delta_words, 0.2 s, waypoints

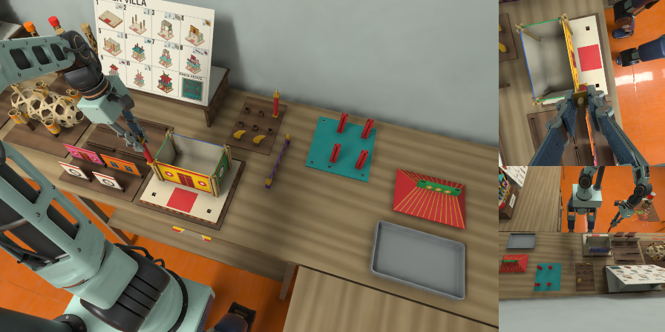R -303 690 511, 21 98 -4, -24 1 -97, 18. Base. Camera 1745, -2 85 53, 100 3 0

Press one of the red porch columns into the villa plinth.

R left 18 down 53 near 17 tipnear 1 cw 3 tipleft 1 close 18 B500500500
